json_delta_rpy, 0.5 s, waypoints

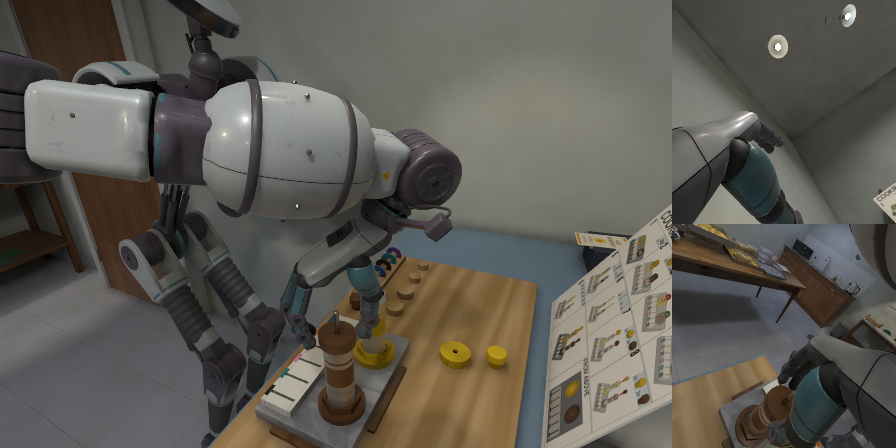R 645 -318 188, 0 -1 -100, -85 -53 0, 58, tips 21 18 153, 34 97 155, 10 97 155. L 477 312 249, 100 -1 -2, -2 9 -100, 119, tips 21 14 152, 30 -130 154, 6 -130 154. Base. Camera 876 -690 543, -47 79 -40, 87 49 -5

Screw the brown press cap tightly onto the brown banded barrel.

{"right": {"position": {"x": 0.0, "y": 0.9, "z": 0.5}, "rotation": {"roll": -0.1, "pitch": 0.0, "yaw": -0.5}, "grip": 0.37, "thumb": {"thumb_x": 0.1, "thumb_y": 2.7, "thumb_z": 0.1}, "index": {"index_x": -0.9, "index_y": -11.0, "index_z": 0.0}, "middle": {"middle_x": 0.0, "middle_y": -9.4, "middle_z": 0.0}}, "left": {"position": {"x": -0.1, "y": 0.6, "z": -0.2}, "thumb": {"thumb_x": 0.0, "thumb_y": -0.1, "thumb_z": 0.0}, "index": {"index_x": 0.0, "index_y": 0.1, "index_z": 0.0}, "middle": {"middle_x": 0.0, "middle_y": 0.1, "middle_z": 0.0}}, "base": {"forward": 0.0, "left": 0.1, "turn_left": 0.0}}
